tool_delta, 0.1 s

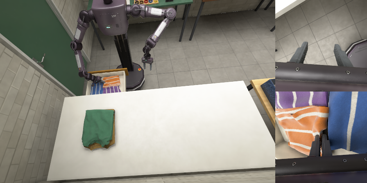R -530 1333 818, 57 82 10, -82 57 -4, 3. L 11 1113 829, 1 91 -40, -88 20 43, 60. Base. Camera 2014, -8 89 45, 100 9 0

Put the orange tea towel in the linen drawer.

R499501499500500500515 L500500500 B500500500
